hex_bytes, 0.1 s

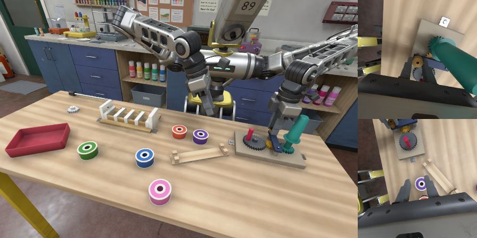R 118 268 469, 43 90 -11, -25 0 -97, 36. L 360 342 468, 0 100 0, -17 0 -98, 25. Base. Camera 411, 3 56 83, 100 -5 0

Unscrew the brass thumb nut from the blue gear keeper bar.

800800800800800800AC28047FD805803800A68A24800800800
